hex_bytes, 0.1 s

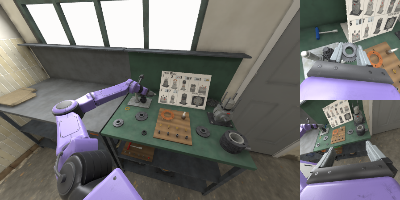R 383 216 -82, 4 50 87, 96 21 -17, 94. L -5 440 677, 55 59 59, 73 0 -68, 43. Head 43 38. Camera 614, 0 61 79, 100 0 0

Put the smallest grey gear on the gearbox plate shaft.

8008008008008008000007AA70B7867E8806814B69800800
